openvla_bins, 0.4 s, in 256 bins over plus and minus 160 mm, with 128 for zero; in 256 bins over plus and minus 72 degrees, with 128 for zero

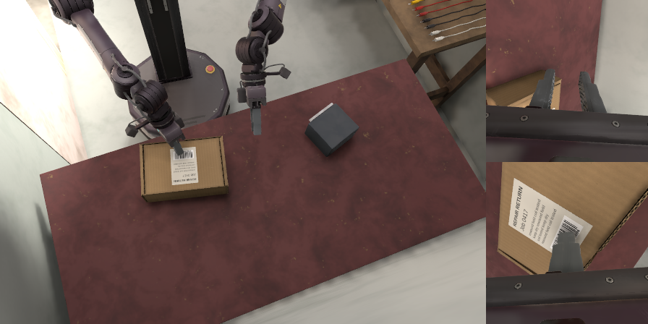R -189 -35 1132, 21 63 75, -56 -55 62, 0. L 37 -92 1063, 7 94 34, 11 33 -94, 30. Base. Camera 1975, 3 -35 -94

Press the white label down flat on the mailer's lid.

127 130 134 128 128 128 1 128 128 128 128 128 128 70 128 128 128
